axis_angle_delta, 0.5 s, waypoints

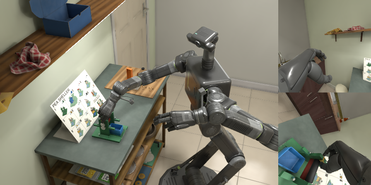R 590 -63 143, 42 -22 -88, 47 88 0, 12, tips 14 28 124, 15 66 125, 7 44 69, -10 41 60, -21 40 55. L 334 421 508, 61 -45 -65, -80 -35 -50, 61, tips 15 -8 124, 24 -85 125, 6 -85 125, -10 -40 66, -21 -39 59. Base. Camera 557 1368 1382, -11 -80 -59, -99 16 -3

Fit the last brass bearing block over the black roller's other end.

right position: -3.7 -3.5 5.9; gripper: 1.9; thumb: 0.1 -0.5 0.0; index: -0.1 0.5 0.0; middle: 0.0 -0.1 0.3; ring: 0.0 0.0 0.3; little: 0.0 0.0 0.4
left position: 0.0 0.0 0.0; gripper: 6.2; thumb: 0.0 0.0 0.0; index: 0.0 0.0 0.0; middle: 0.0 0.0 0.0; ring: 0.0 0.0 0.0; little: 0.0 0.0 0.0
base: 0.0 0.0 0.0
